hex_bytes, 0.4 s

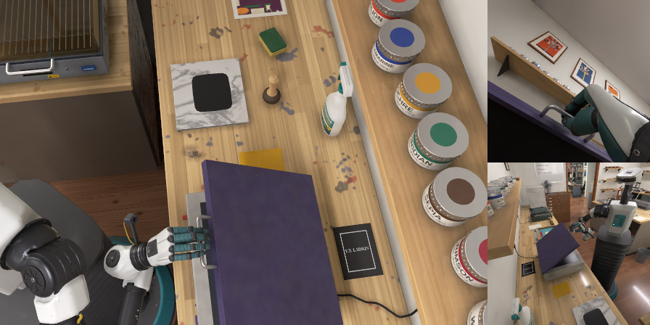R -57 1102 312, 98 10 15, 10 -100 1, 0, tips 15 39 124, 21 46 123, 5 44 122, -12 47 122, -27 52 109. Camera 1439, 3 91 41, 100 -3 0

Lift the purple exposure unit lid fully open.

7FCC1CB6D8175DA7F1FFF80881B7F28008008008008008008008008007F78097F9
